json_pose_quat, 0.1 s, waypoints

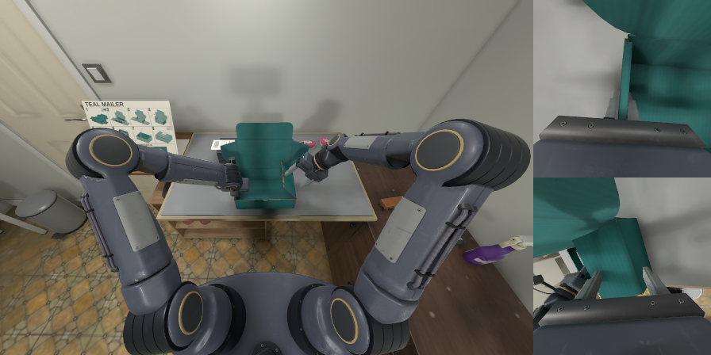R 503 -117 1029, 11 55 -83, -26 -79 -56, 74. L 520 126 933, 42 1 -91, 1 -100 -1, 9. Base. Head 0 50. Camera 50 -1 1587, 64 0 -77, 0 -100 0
{"right": {"position": [0.503, -0.117, 1.029], "rotation": [0.293, -0.946, 0.139, -0.013], "gripper": 0.074}, "left": {"position": [0.520, 0.126, 0.933], "rotation": [0.007, -0.977, -0.003, -0.214], "gripper": 0.009}, "base": [0.000, 0.000, 0.000], "head": [0.000, 0.879]}

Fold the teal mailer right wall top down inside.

{"right": {"position": [0.507, -0.115, 1.021], "rotation": [0.259, -0.963, 0.056, -0.054], "gripper": 0.080}, "left": {"position": [0.521, 0.126, 0.932], "rotation": [0.010, -0.975, -0.007, -0.220], "gripper": 0.000}}
